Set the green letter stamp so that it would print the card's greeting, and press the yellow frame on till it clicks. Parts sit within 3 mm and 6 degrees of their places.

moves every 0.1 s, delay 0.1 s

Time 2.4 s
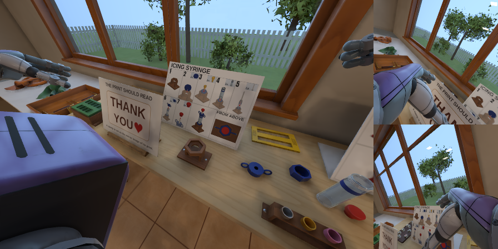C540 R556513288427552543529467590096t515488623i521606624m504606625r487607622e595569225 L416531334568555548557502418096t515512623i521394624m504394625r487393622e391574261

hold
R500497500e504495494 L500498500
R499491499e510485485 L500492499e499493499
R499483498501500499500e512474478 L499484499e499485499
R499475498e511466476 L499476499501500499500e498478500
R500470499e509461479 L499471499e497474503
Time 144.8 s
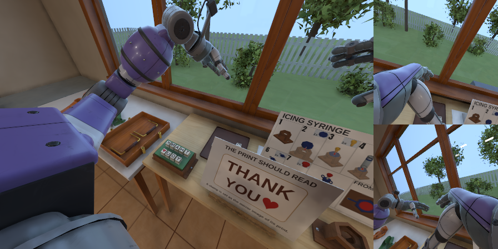C540 R566517301427553543529467590096t515488623i521606624m504606625r487607622e606559215 L535538363569568476480485403096t515522617i521384618m504383619r488382615e435548329

B532464437
B534462433
B536459429
B537458428
B537458427
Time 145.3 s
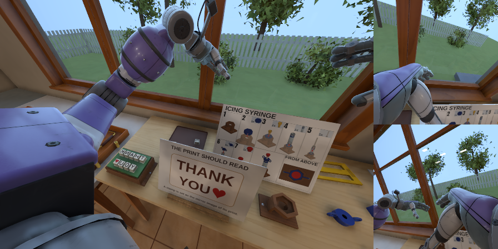C540 R566517301427553543529467590096t515488623i521606624m504606625r487607622e605559216 L535538363569568476480485403096t515522617i521384618m504383619r488382615e433548328

B537459428
B537459428
B534461433
B532463436
B530467441
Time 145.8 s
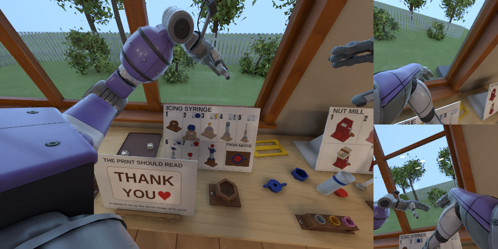C540 R566517301426552543529467590096t515488623i521606624m504606625r487607622e605559215 L535538363569568475480485403096t515522617i521384618m504383619r488382615e433547328

B528470447
B524474454
B519480463
B515485471
B511490481
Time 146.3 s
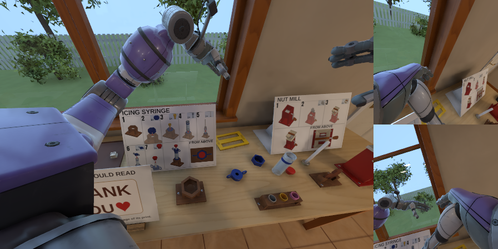C540 R566517301426552543529467590096t515488623i521606624m504606625r487607622e606559214 L534538363569568476480485403096t515522617i521384618m504383619r488382615e436547330

B506494490
hold
hold
hold
hold
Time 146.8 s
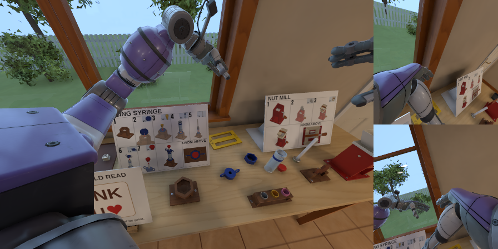C540 R566517301426552543529467590096t515488623i521606624m504606625r487607622e608559213 L535538363569568476480485403096t515522617i521384618m504383619r488382615e439548331

hold
hold
hold
hold
L501500502501498502500
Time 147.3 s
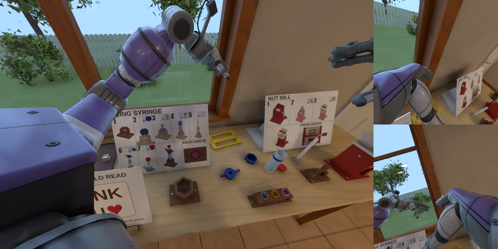C540 R566517301426552543529467590096t515488623i521606624m504606625r487607622e608559213 L535538363569568476480485403096t515522617i521384618m504383619r488382615e439548330

L502504504503496504500
L505523506506493506500
L507544507507491509500
L511556508507490511500
L515555509507490513500
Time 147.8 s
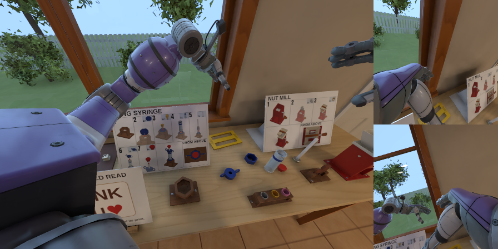C540 R566517301426552543529467590096t515488623i521606624m504606625r487607622e608559213 L536550367563576488492492401096t515522617i521384618m504383619r488382615e440550330

L520554510506489515500
L522552510505489517500
L522553511503489517500e541510501
L519554511501489517500
L517553510499490517500
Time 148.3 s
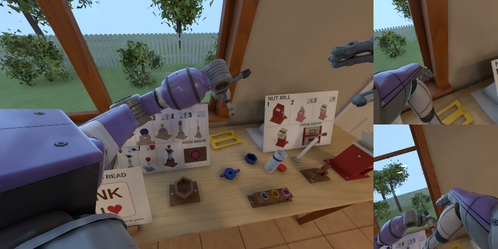C540 R566517301427553543529467590096t515488623i521606624m504606625r487607622e608559213 L545578372541591505511500401096t515523617i521384618m504383619r488382615e455557331

L517554508498491518500
L518551506497492519500
L518549504497492519500
L515545502497494516500
L511543500497496513500
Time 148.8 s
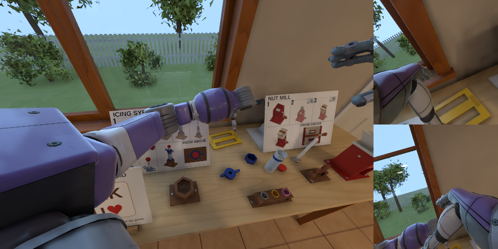C540 R566517301427553543529467590096t515488623i521606624m504606625r487607622e608559213 L553604376510599504525502403096t515523617i521384618m504383619r488382615e479561327

L506533500498498508500e527502488
L503522500499499504500e514501493
L501511500
L500504500
L500500500
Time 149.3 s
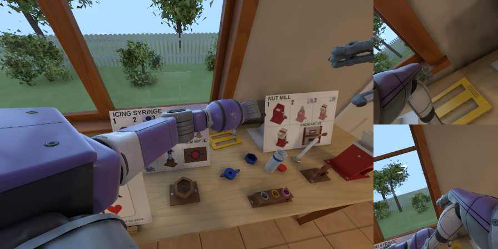C540 R566517301426552543529467590096t515488623i521606624m504606625r487607622e608559213 L555617376499600502528502404096t515523617i521384618m504383619r488382615e492563321

hold
L500501500
L500507501
L501516502500499500500
L502526502
L502532502
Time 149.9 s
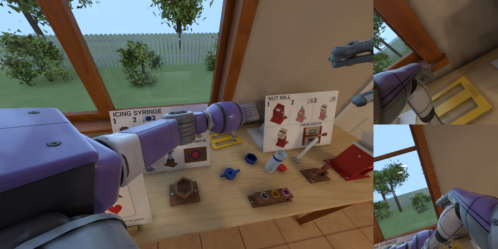C540 R566517301426552543529467590096t515488623i521606624m504606625r487607622e608559213 L555621376499600502529502404096t515523617i521384618m504383619r488382615e493564320

L501530502
L500525501
L500517500501500499500
L500514500
L500511501
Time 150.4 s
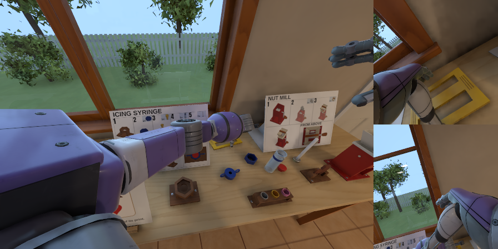C540 R566517301426552543529467590096t515488623i521606624m504606625r487607622e608559213 L555634377500600502529502404096t515523617i521384618m504383619r488382615e499567315

L500510500
hold
hold
hold
Lt500497501i500503502m500503502r500503502
Lt500492505i500508505m500509505r500509505
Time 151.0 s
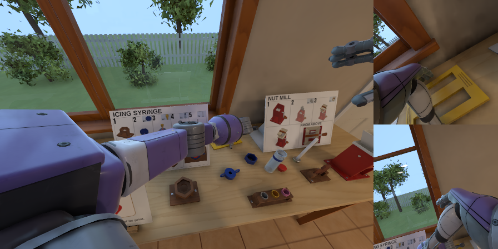C540 R566517301426552543529467590096t515488623i521606624m504606625r487607622e608559213 L556637377500600502529502404096t515523617i521384618m504383619r488382615e501568313

Lt500489506i500512506m500513505r500512506
Li500511505m500512503r500512504
Lt500493502i500505502m500504501r500504502
Lt500498501i500498499m500502501r500504500
Lt500487504i500503501m500505502r500501500
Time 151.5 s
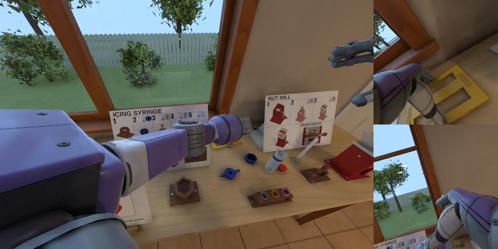C540 R566517301426552543529467590096t515488623i521606624m504606625r487607622e608559213 L556637377500600502529502404096t515514622i521395624m504395624r488396622e501568313

Lt500476505i500510503m500509501r500503501
Lt500467505i500515504m500511501r500505501
L500499501t500469504m500512501
L500495501t500469505i500516504m500513501r500505501
L500489501t500469504r500506501
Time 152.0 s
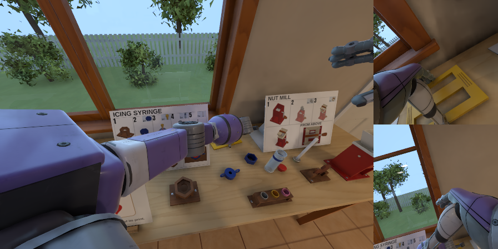C540 R566517301426552543529467590096t515488623i521606624m504606625r487607622e608559213 L556637377500600502529502404096t515511623i521395624m504395625r488396621e500568313

L500482500t499469504
L500476499
L500473500
L500476500
L500481500e496490507
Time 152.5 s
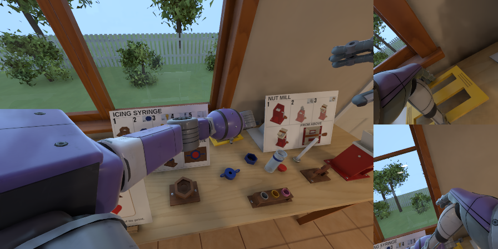C540 R566517301426552543529467590096t515488623i521606624m504606625r487607622e608559213 L556627377500600503529503404096t516512623i521396625m503396625r487397621e496566317

L500489500e498493504
Le500496502
Lt497469504i500515503m501512500r501506501
hold
L500497500
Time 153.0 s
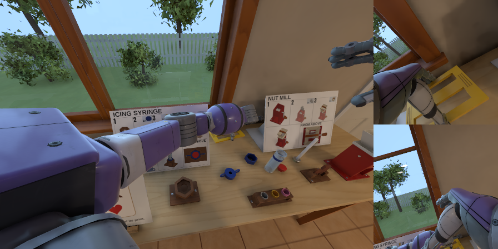C540 R566517301426552543529467590096t515488623i521606624m504606625r487607622e608559213 L556622377500600502529502404096t516512623i521396625m504396625r487397621e495564319

L499489499500500499500
L499478499500500497500
L497464498502500493500
L495455497503500489500
L493449497503501485500
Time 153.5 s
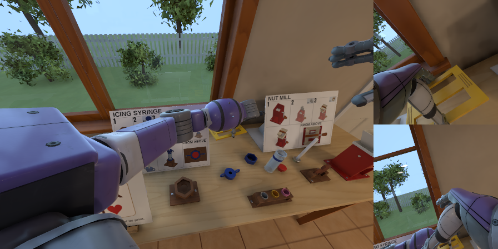C540 R566517301426552543529467590096t515488623i521606624m504606625r487607622e608559213 L555614376505600503529502404096t515512623i521396625m504396625r488397621e490563322

L493450496502503483500e462492515
L493449496501504482500
L494450496500505483500
L494448497498507484500
L494449497498508485500
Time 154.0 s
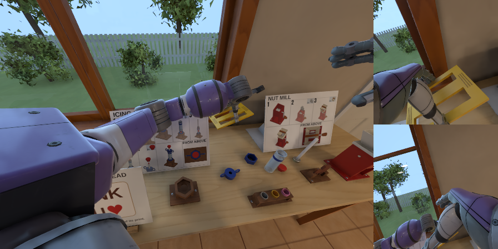C540 R566517301426552543529467590096t515488623i521606624m504606625r487607622e608559213 L553588375533594506524498403096t515512623i521396625m504396625r488397621e471559329

L494449497497509485500e477486506
L494449496496509486500e479486506
L493447496496509486500t500469504i499514503r500507502e482485505
L493450496496509487500
L494452497496509489500
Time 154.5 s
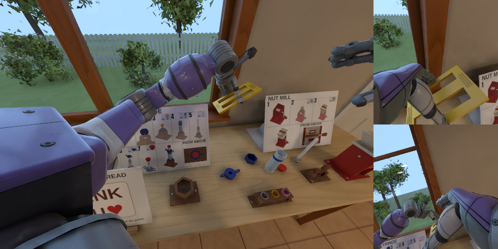C540 R566517301426552543529467590096t515488623i521606624m504606625r487607622e608559213 L551562372556583495508488401096t515512623i521396625m504396625r488397621e460553332

L495461498497508492500r500506501
L497471499498506494500
L498480500499505496500
L499490500499503498500
hold
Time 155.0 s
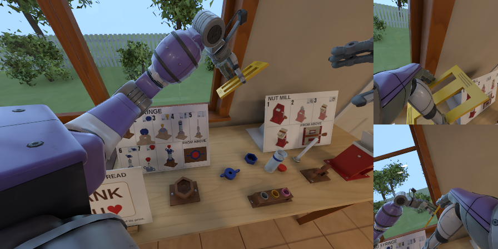C540 R566517301426552543529467590096t515488623i521606624m504606625r487607622e608559213 L549543371565574483493484402096t515512623i521396625m504396625r487397622e458548333

hold
L501492500499500496500
L500484500499501492500
L498479500498502487500
L496480501497502483500
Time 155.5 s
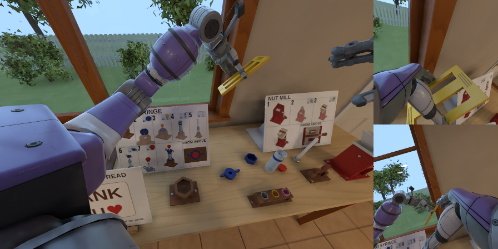C540 R566517301426552543529467590096t515488623i521606624m504606625r487607622e608559213 L549539371569570481491483402096t515512623i521396625m504396625r487397622e457548333

L493483501496502481500
L490486501496503480500
L486488500495503480500e476516493
L480491499494502481500
L467494498493501483500
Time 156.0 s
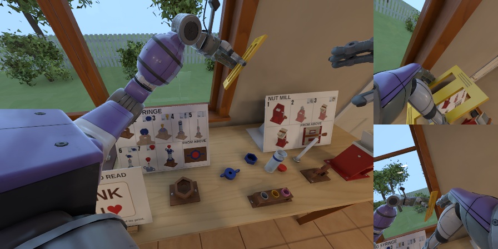C540 R566517301426552543529467590096t515488623i521606624m504606625r487607622e608559213 L546530371587543474480481404096t515512623i521396625m504396625r487397622e449554331

L456498498493500485500
L447503498494499491500
L443508497496498498500
L442511496497498505500
L444513496498498508500
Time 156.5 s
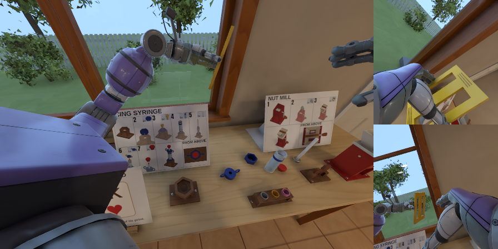C540 R566517301426552543529467590096t515488623i521606624m504606625r487607622e608559213 L524529370594521472477476406096t515512623i520396625m504396625r487397622e427560322

L444515496499498511500
L446516496499498513500e469493478
L446516495499498515500e480501482
L446517496499498516500
L445517496499498517500
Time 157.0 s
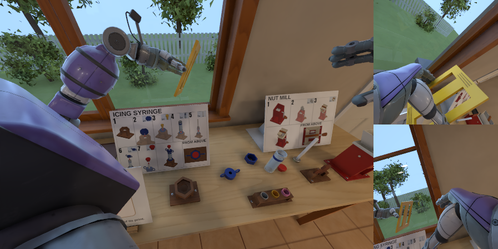C540 R566517301426552543529467590096t515488623i521606624m504606625r487607622e608559213 L495536368589538476487470405096t515512623i520396625m504396625r487397622e408556310

L445518496498498518500
L446518496498498518500
L446519496497498518500
L446519496497499518500
L446519496497499519500
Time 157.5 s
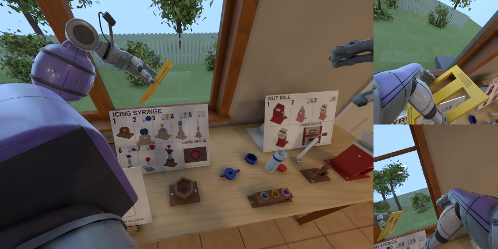C540 R566517301426552543529467590096t515488623i521606624m504606625r487607622e608559213 L467546366576561478500466406096t515512623i520396625m504396625r487397622e404560304

L446519495496499519500t500470504r501507502e490495490
L445520495496499519500e484489485
L446519495496499519500e483486484
L446520494495499519500r500506501e485486485
L446519494495499519500e486486485
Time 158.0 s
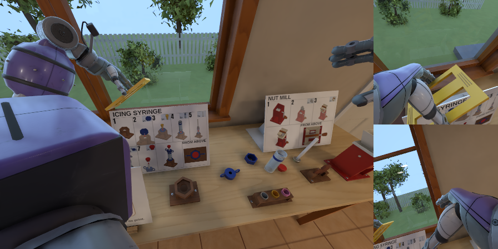C540 R566517301426552543529467590096t515488623i521606624m504606625r487607622e608559213 L439556363554581476513463408096t515512623i521396625m504396625r488397622e398557298

L447520494494499518500e487486486
L448519494494499518500e490490488
L446519493494500518500e491490489
L447519493494500518500e491489488
L447519493494499518500
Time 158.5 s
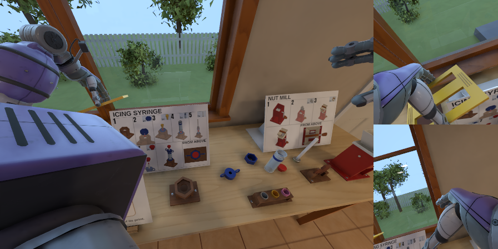C540 R566517301426552543529467590096t515488623i521606624m504606625r487607622e608559213 L411566360528591468526461412096t515512623i521396625m504396625r487397622e392551291

L451517493494499516500
L458515494494500514500
L474510496
L489505498499500504500
L498501499t498470504i500514503r501506501
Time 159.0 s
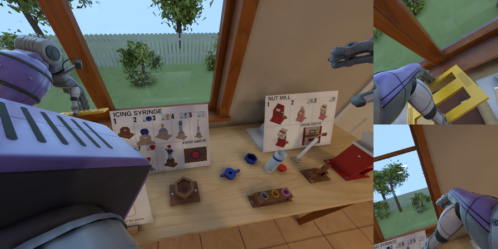C540 R566517302426552543529467590096t515488623i521606624m504606625r487607622e608559213 L389574357506591460536461415096t515512623i521396625m504396625r487397622e390549288

hold
L498501499499500501500
L483506497498500505500
L467511495496499510500
L454515492494499513500
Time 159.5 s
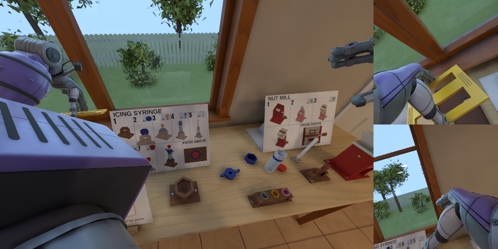C540 R566517302426552543529467590096t515488623i521606624m504606625r487607622e608559213 L385575357502591459537461416096t515512623i521396625m504396625r488397622e389549287

L449517490494500515500
L446517489494500516500
L445516488494500516500e496493493
L445516487494500515500
L446515486495500514500e498501497
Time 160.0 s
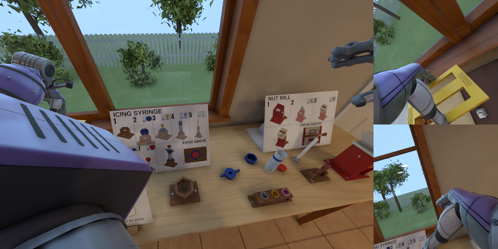C540 R566517301426552543529467590096t515488623i521606624m504606625r487607622e608559213 L359583351481584449548463420096t515512623i521396625m504396625r488397622e388548284

L446514484496499514500e500508495
L446513483496499514500
L446513481497500514500
L446511480498500513500
L448510478500500512500
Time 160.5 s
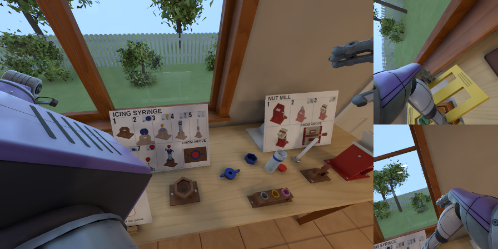C540 R566517301426552543529467590096t515488623i521606624m504606625r487607622e608559213 L330590343463573443557469424096t515512623i521396625m504396625r488397622e387548282

L447509475500500512500
L448508471502500512500
L451507469504501511500
L453506463507501509500e495504477
L458504460509502507500
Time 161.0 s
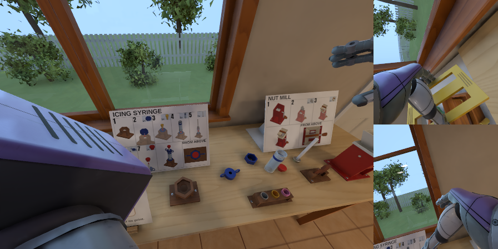C540 R566517301426552543529467590096t515488623i521606624m504606625r487607622e608559213 L303594329449565443562482424096t515512623i521396625m504396625r488397622e386550279

L467503454513505504500e494515455
L477503448515507501500
L492502448517509497500
L506500452516510493500
L519501458514511490500e513517441
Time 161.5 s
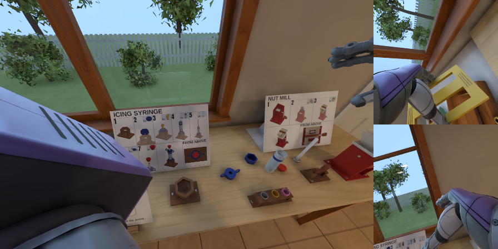C540 R566517302426552543529467590096t515488623i521606624m504606625r487607622e608559213 L289597307443574464556502417096t515512623i521396625m504396625r488397622e385557256

L527502463513511488500e517518450
L533504467511511487500e519515455
L536505470510512486500t497471504r500507502
L540507472509512484500
L542508474507512484500
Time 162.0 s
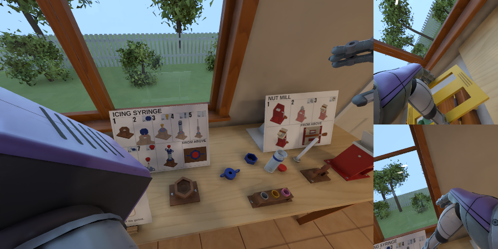C540 R566517301426552543529467590096t515488623i521606624m504606625r487607622e608559213 L303598289454589491540511409096t515512623i521396625m504396625r488397622e393563229

L544509476506512483500r500506501
L547511476506513482500
L548514478505513482500
L548517479504512482500
L543520483502511484500
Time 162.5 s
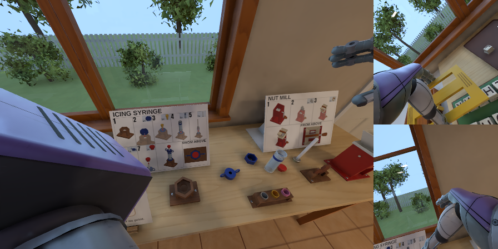C540 R566517301426552543529467590096t515488623i521606624m504606625r487607622e608559213 L326603276480598508523513404096t514512623i521396625m504396625r488397622e402567215

L537522487501509486500
L525521493501506491500
L514517496501504494500t499471504
L506510499500502497500
hold
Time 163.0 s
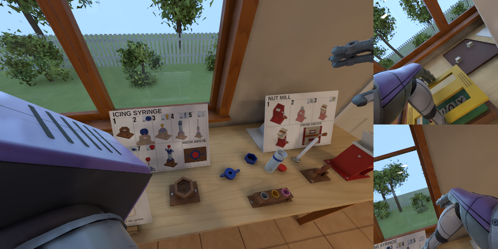C540 R566517301426552543529467590096t515488623i521606624m504606625r487607622e608559213 L342613270500599512513512402096t514512623i521396625m504396625r488397622e408571211

hold
L500500500
hold
L500502501499499502500
L501504503499499505500
L501505503499499505500t500471504i500513503m500511500
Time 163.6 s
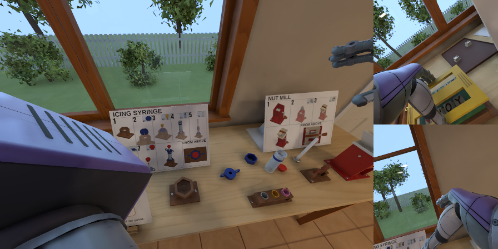C540 R566517301426552543529467590096t515488623i521606624m504606625r487607622e608559213 L343614271499599511513511401096t514512623i521396625m504396625r488397622e409572211

L501505501
L500505500
L500506500
L500505501
L499502503
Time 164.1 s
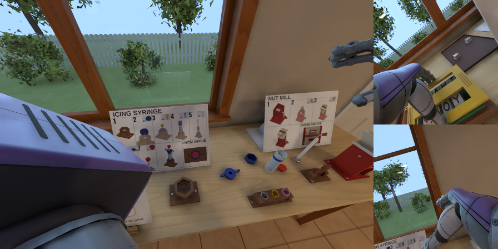C540 R566517301426552543529467590096t515488623i521606624m504606625r487607622e608559213 L343617271496599511513511401096t515512623i521396625m504396625r488397622e411573211

L499501504
L500501502
L500502500
L500501498
L501501497
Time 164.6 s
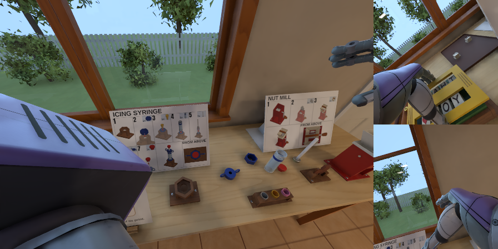C540 R566517301426552543529467590096t515488623i521606624m504606625r487607622e608559213 L342618272496599511513511401096t515512623i521396625m504396625r488397622e410574211

L501501498
L500501500
L500501502
L500501503
L500502503498500500500
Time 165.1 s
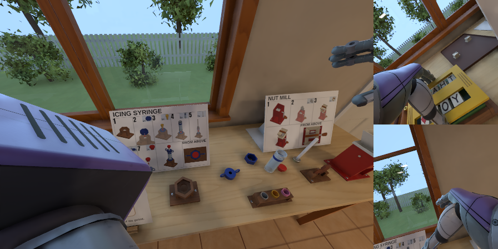C540 R566517301426552543529467590096t515488623i521606624m504606625r487607622e608559213 L343619272496599511513511401096t515512623i521396625m504396625r488397622e410574211

L499503501495500500500
L499503501493500499500
L500504500494500499500
L500505500
L500504500
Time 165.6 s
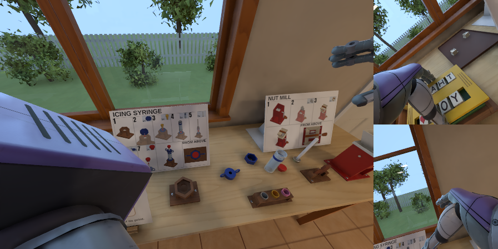C540 R566517301426552543529467590096t515488623i521606624m504606625r487607622e608559213 L343621272497600502513503401096t515512623i521396625m504396625r488397622e408573212

L500502500
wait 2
L500502500
L500505500
L500507500
L500510500
